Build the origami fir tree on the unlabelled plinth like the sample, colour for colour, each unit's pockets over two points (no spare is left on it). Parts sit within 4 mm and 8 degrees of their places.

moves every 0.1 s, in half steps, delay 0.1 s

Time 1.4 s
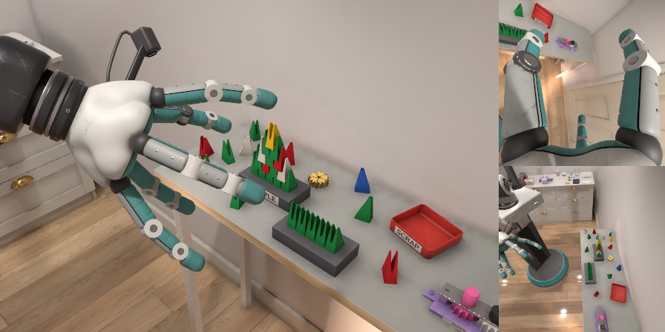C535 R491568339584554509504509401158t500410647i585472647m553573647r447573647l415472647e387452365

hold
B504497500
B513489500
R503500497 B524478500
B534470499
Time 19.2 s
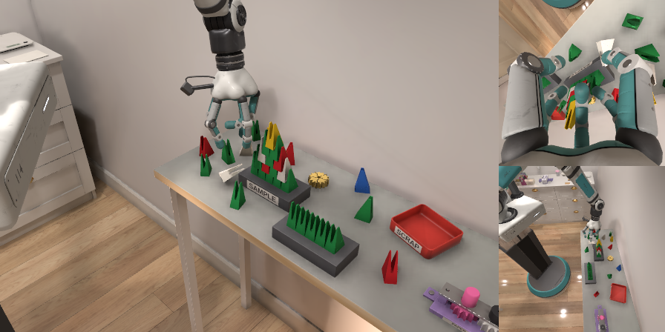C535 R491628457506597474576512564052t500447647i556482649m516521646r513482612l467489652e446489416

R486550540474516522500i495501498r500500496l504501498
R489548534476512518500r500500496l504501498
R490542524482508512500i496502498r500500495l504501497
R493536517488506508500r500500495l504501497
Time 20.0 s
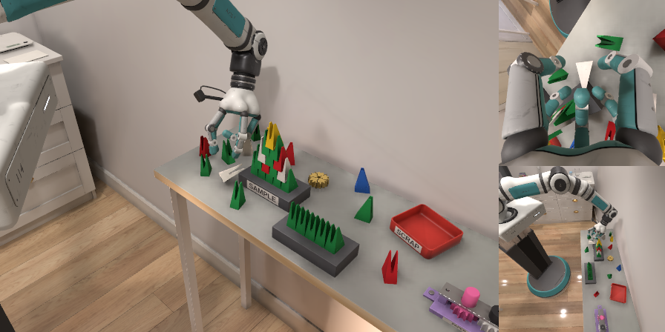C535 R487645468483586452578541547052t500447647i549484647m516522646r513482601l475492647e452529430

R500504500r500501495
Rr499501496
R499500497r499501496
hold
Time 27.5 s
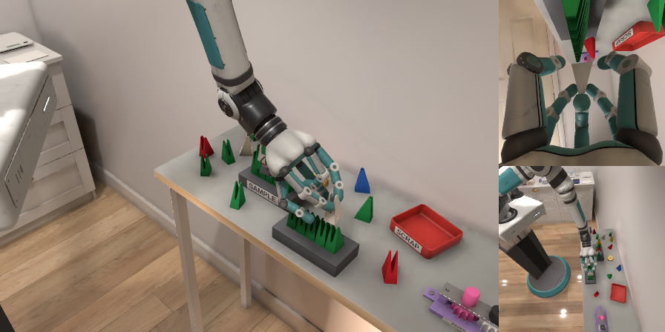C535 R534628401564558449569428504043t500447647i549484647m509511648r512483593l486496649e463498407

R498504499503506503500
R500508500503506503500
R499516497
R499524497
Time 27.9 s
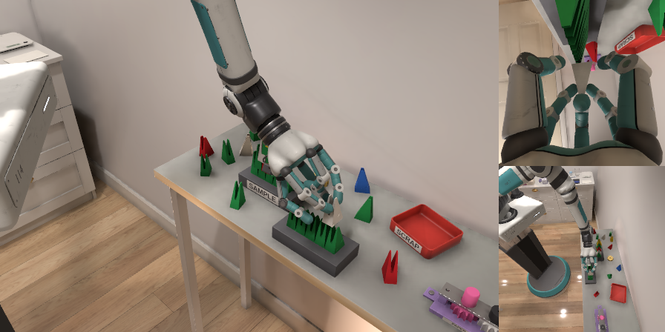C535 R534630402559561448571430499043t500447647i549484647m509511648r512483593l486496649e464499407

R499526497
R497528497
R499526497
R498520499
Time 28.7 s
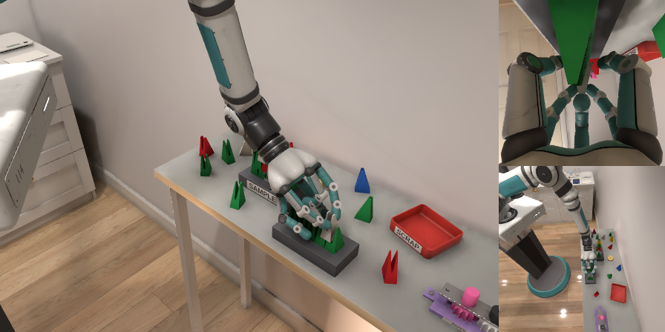C535 R534640402559561448571430499043t500447647i549484647m509512648r512483593l486497649e467507410

hold
hold
Rm501502500l498499500
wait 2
Rm502502500l498499500
Rl498499500
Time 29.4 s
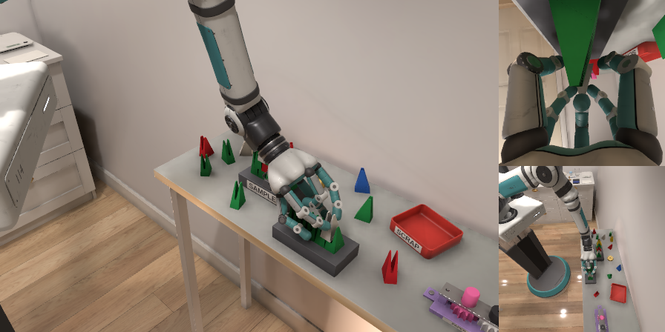C535 R534640402559561448572430499045t500447647i549484647m509514648r512483593l484496649e467508410

Rm502502500l498499500
Rl498499500
Rm502502500l498499500
Rl498499500
Rm502502500l498499500
Rm501502500l498499500
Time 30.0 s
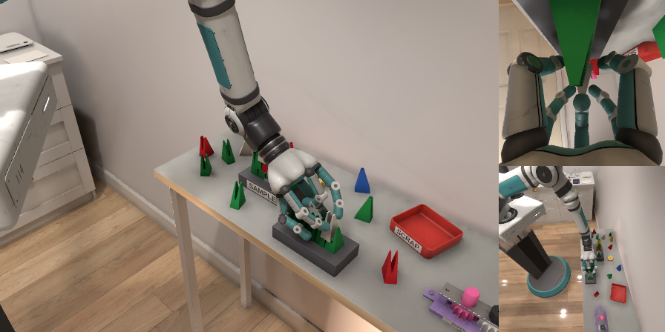C535 R534640402559561448572430499047t500447647i549484647m512517648r512483593l481495649e467508410

Rm501502500l498499500
R499494497m503505499l494498500
R499478497m503504499l494498500
R499460497m502503499l494498500
R497444497l498499499
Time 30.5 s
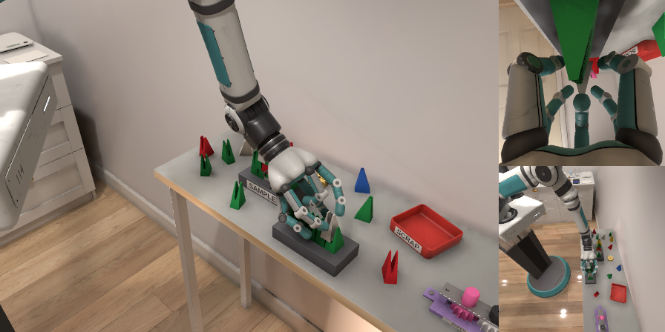C535 R534638402559561448571430499050t500447647i549484647m515520647r512483593l477493648e466506409

R499436497l500499498
R499442497
R499454497l500500499
R499472497
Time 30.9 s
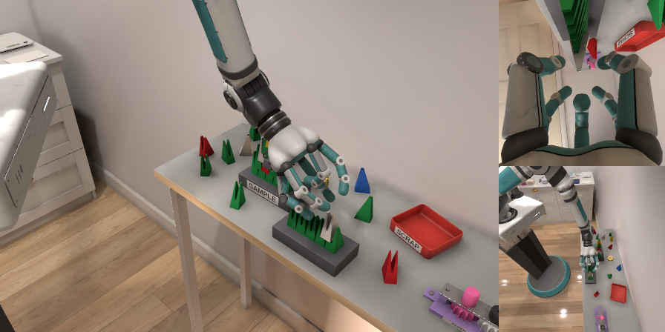C535 R534626402559561448572430499051t500447647i549484647m515521647r512483593l475492647e462496406

hold
hold
hold
Ri501500500m501501500r500500501l499500501
Rt500491502i514495502m509512504r493510527l482494504
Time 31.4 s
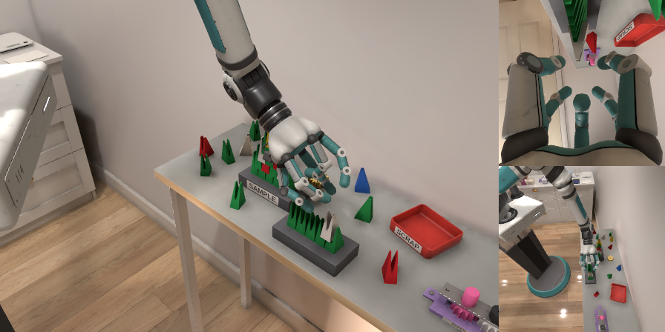C535 R534623401559561448572430499051t500447647i549484647m515522647r512483593l475492647e461493405

Rt500475503i542487497m523531506r463551558l439480500
Rt500466500i555482487m528539503r444578553l418473484
Rt500474498i544486486m528538497r442580529l437480484
Ri526492487m520527493l467489484
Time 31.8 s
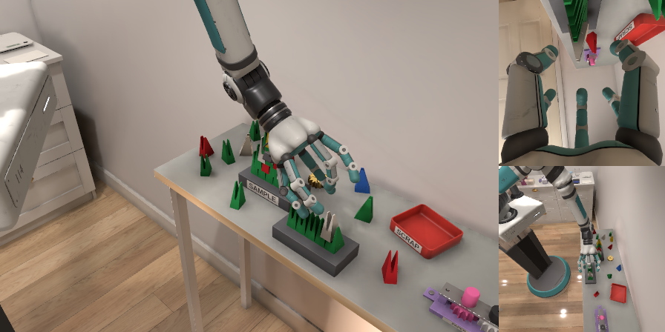C535 R534623401559561448571430499086t500425650i582473647m533546653r488517646l427476651e461493405

Rt500494498i514495490l487496491
Ri508497493r492510496l490497492
Rm502503499
Rt500498500i503499497
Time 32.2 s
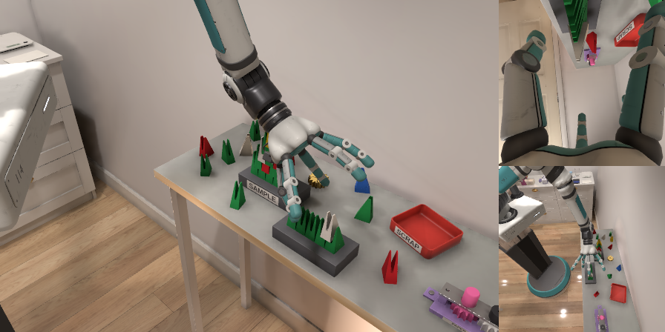C535 R534623401559561448571430499158t500411647i610464632m552572647r449570648l391465633e461493405

Ri504499496l498499498
R498498499t500505500i503499497m498498500r501499499
R496500500t500510500m496495500r503496499
R490502503503500499500t500512500m495493500r505494500
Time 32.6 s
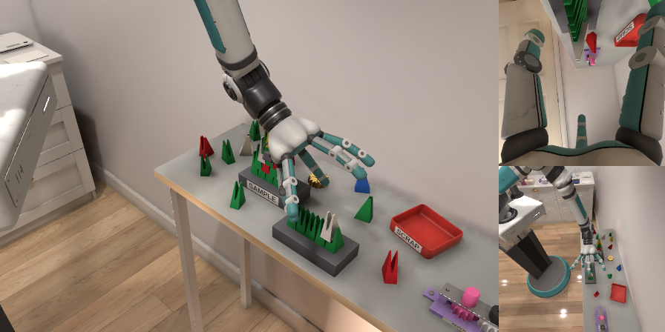C535 R534623402559561448571430499158t500412647i610464632m552572647r448571647l387463629e461493405

R482504508505500498500t500510500m494492500r506493500
R475502514507500499500t500508500m494491500r506492500
R470496520514502497500t500506500m494491500r506491500
R469488524521504496500t500505500m493491500r506491500
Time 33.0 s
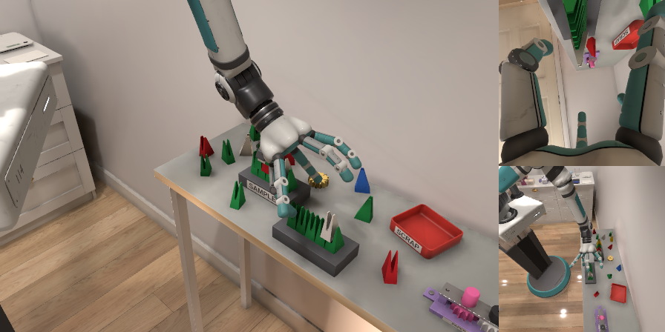C535 R530624405560563450571429496136t500425647i610464632m545562647r455562647l387463629e460493406

R471478525529508497500t500505500m493491500r507491500
R471472525537512500500t500506500m493491500r507491500
R470466527543516500500t500506500m493491500r507491500
R467462530546518499500t500507500m493490500r507491500
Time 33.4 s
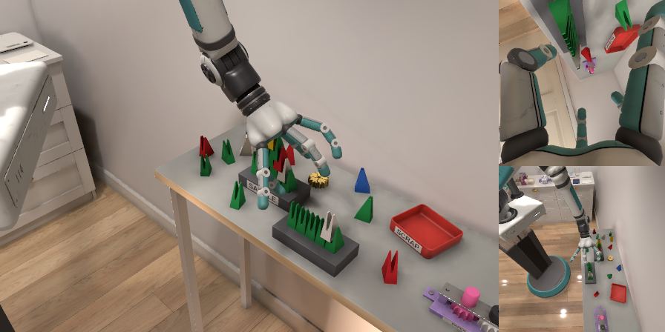C535 R523619411558572462568432473115t500431647i610464632m537551647r463552647l387463629e454484404

R463466533547520501500t500508500m493490500r507490500
R460472536545520505500t500508500m493490500r507490500
R457482539545520507500t500509500m493490500r507490500
R452490543544522509500t500508500m493490500r507490500
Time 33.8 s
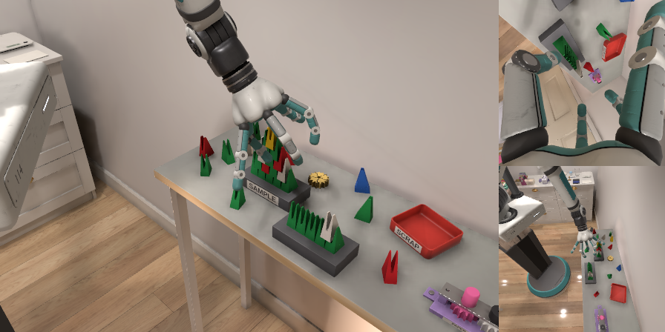C535 R515613420552583482562448442091t500440647i610464632m529540647r470541647l387463629e446473397

R452498545540520514500t500509500m493490500r507490500
R452504545535518516500t500510500m493490500r507490500
R455508547530518516500t500511500m493490500r507490500
R457512549524516516500t500511500m493490500r507490500
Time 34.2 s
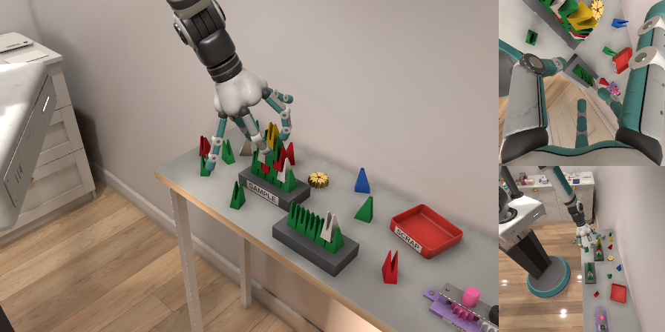C535 R504613431542591500555474421065t500452647i610464632m521529647r478530647l387463629e441469395

R458516550518510514500t500511500m493491500r507490500
R460518553513506510500t500511500m496495500r504495500
R461518554508504507500t500512499m497496499r503496499
R463520554504502506500t500512499
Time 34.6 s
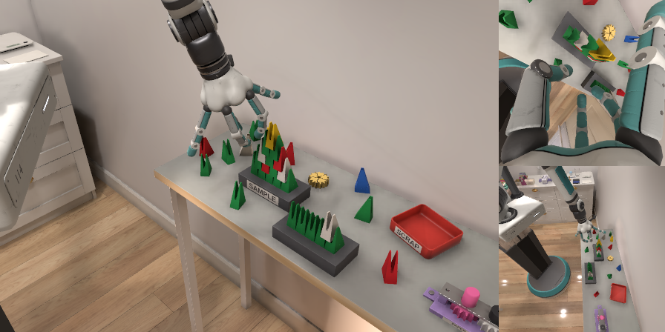C535 R495617444534594508550489414041t500465647i610464632m514520647r485520647l387463629e440470399

R467520556504500506500t500504499
R469520556502498505500t500502498i502500499m497496498r503496498l501500501
R473520558500498504500t500501500i503499497m500499500r501499500l500500499
R476522559500500504500t500503501m500500501
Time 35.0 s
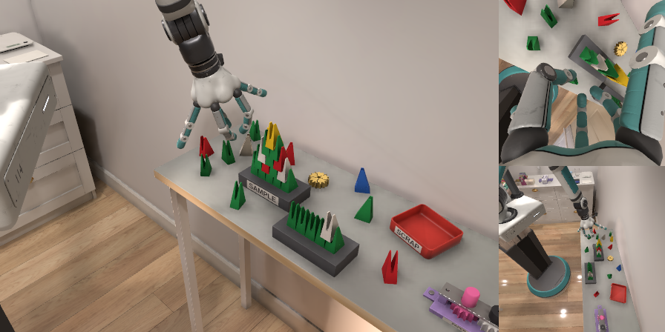C535 R487622457530595509551492414032t500472645i611464631m512517646r487518646l387463629e438475407

R478522560500500504500t500502501l500500499
R481524559t500504501
R485526559501500503500t500502499i499500501m498498499r501498499l497499497
R489528560500500504500t500501500i500500501m500500499r500501500
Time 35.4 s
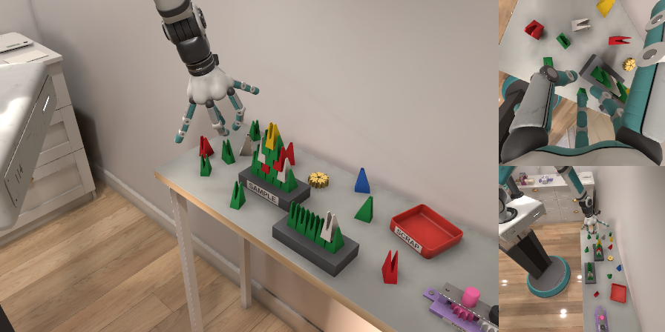C535 R483628471528596509551493414030t500476647i613463629m513518647r487518646l391465633e437482415

R493530555t500501500l498499498
R496532548501498503500r499501501l498499498
R497530533l497499498
R499530523i501500499l496499496
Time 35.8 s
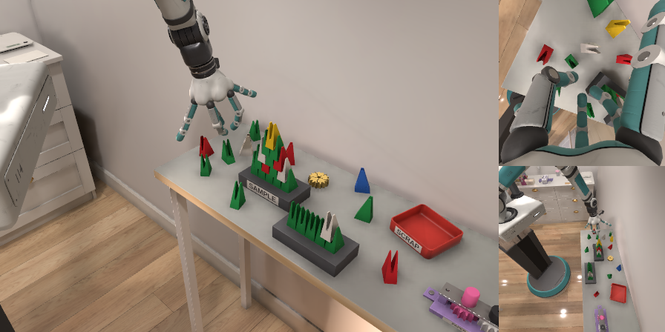C535 R482636483525596509551494414029t500477647i612464630m513518646r487519646l391464633e438492423

R499526514
R500520506
R499514502
R500510500i502499498
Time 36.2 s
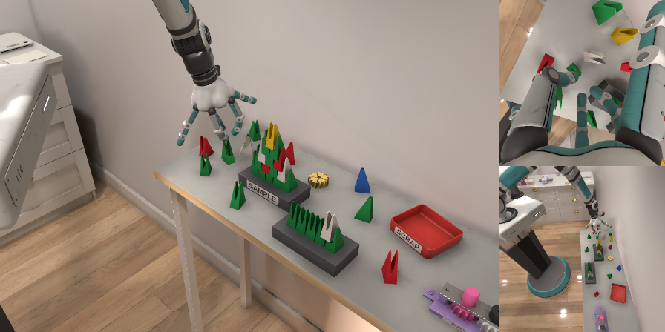C535 R482642486525596509551495414030t500477647i611464631m513518646r486519647l388463629e439498427

R498508499
R499504497
R499502497i501500499
R499502497
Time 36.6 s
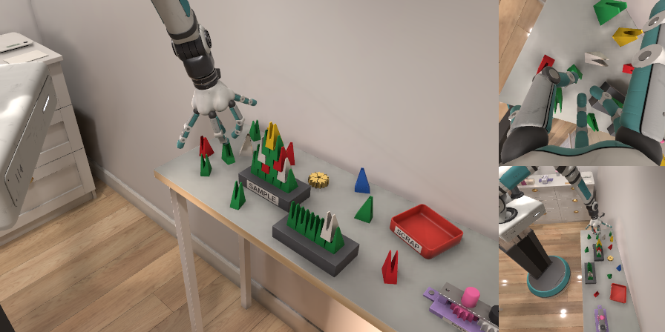C535 R482644486525596509551495414030t500477647i613463629m513518646r486519647l387463629e439500428

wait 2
R499498497
Ri502499498
R499500497
R498510499500502500500
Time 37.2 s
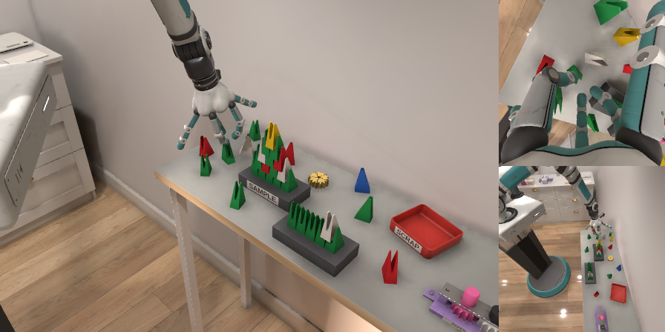C535 R482644486525596509551495414030t500477647i612464630m513518646r486519647l387463629e439500428

R496520499i501500499
R496528499
R498528499
R498522499
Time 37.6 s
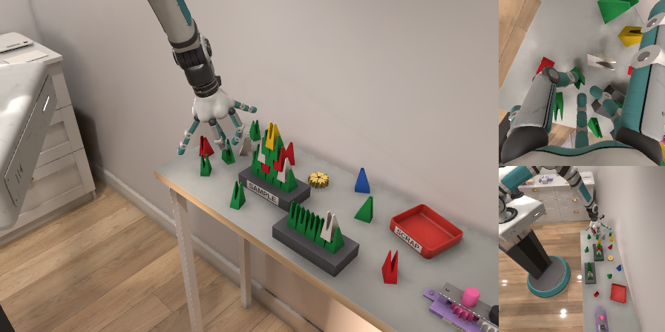C535 R482649487525596509551495414030t500477647i612464630m513518646r486519647l387463629e440504429

R499514497
R499508497i502499498
hold
R499498497
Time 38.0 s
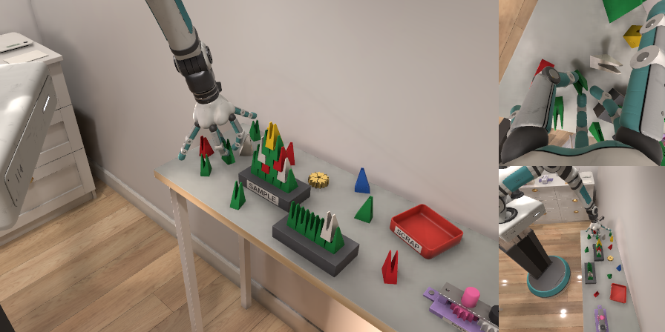C535 R482653487525596509551495414030t500477647i612464630m513518646r486519647l387463629e440507431

Ri501500499
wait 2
R498500499t500503500m499498501r503497500
Rt500505500m498497501r503496500
Rt500505500r503495500
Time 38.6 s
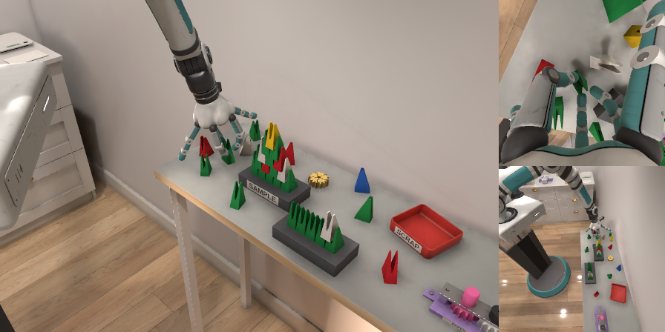C535 R482653487525596509551495414029t500478647i611464631m513518646r487518647l387463629e440508431

R499498497t500505500m497495500r503495500
Rt500505500m496495500r504495500
Rt500503500m496495499r504495499
Rt500500499m496495499r501499499
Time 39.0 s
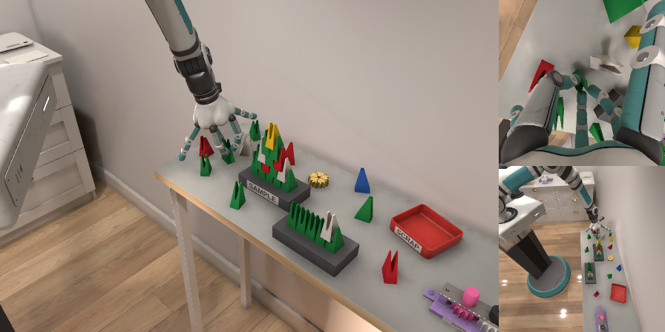C535 R482653487525596509551495414018t500483647i611464631m510514647r490514648l387463629e440508431

R499496497t500503498m498498498r502496498
R499488497t500507497i499500500m498496498r503494497l503501503
R497476497t500509496i496501503r503494497l506502505
R494456493499490502500i494502505m499496498
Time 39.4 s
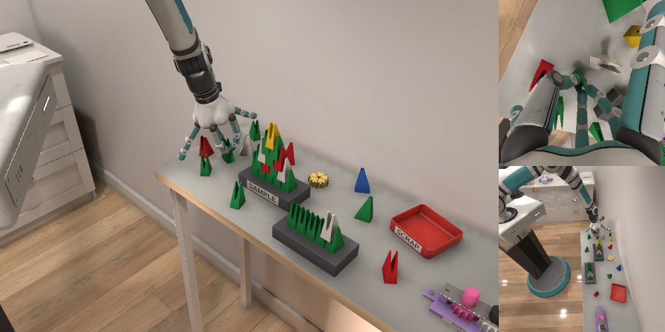C535 R482652487525596509551495414015t500483647i611464631m508512647r492512647l388463629e440507430

R490438487497478501500t500507497i496501504l506502505
R493418475496464500500t500506497i498500501r502494497l506502505
R496406462494450500500i499500500r501494497l506502505
R503402449494444500500i498501501l506502504
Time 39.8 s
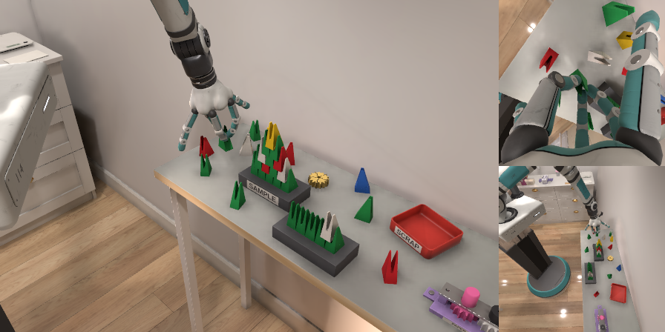C535 R481640484523597511564493424013t500485647i603467638m508512647r492512647l395466635e439495425

R513406441494444498500i495502503l506502504
R523416432494446498500i494502504l506502504
R530424426493448497500i494502504m500496498l506502504
R535434423493450497500
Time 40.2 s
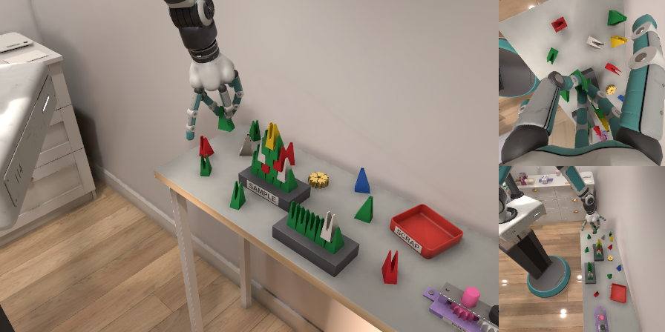C535 R483619472519597516590490457013t500485647i599468640m508511647r492512647l402468640e438477410

R537444422492454499500
R543454420493456501500
R547462420493454501500
R550470417495454502500
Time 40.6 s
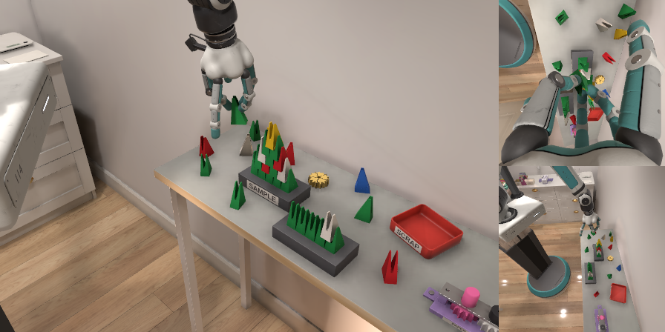C535 R492607455514598517599488492013t500484647i595469642m508511646r492512647l406469643e439468396

R551480415494454504500
R555488416495452507500
R559498416499450508500t500507497i499500500r500494498
R562510415503448510500
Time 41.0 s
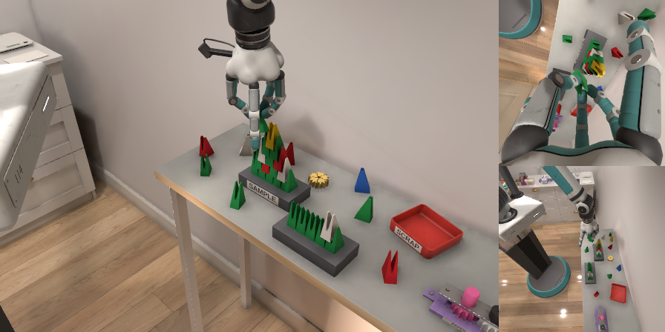C535 R504602437504598517596491528013t500484647i595469643m508511646r492512647l406469643e444466386

R562526415505446509500
R559540422508450507500
R549554438508462507500
R535558456507474505500
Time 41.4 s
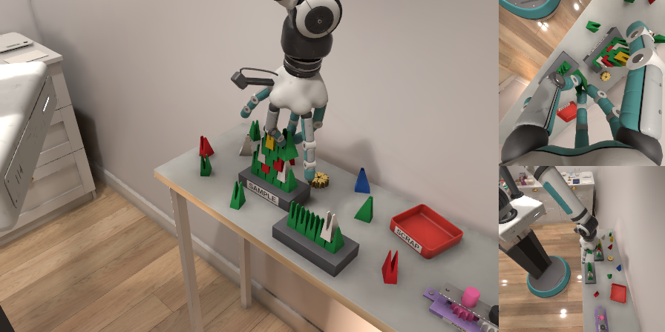C535 R517608419490597520578496562013t500485647i594469643m508511646r491512647l406469643e458474379

R519550475504486500500t500507496i499500500m501495498
R507536488
R503524493
R500516496
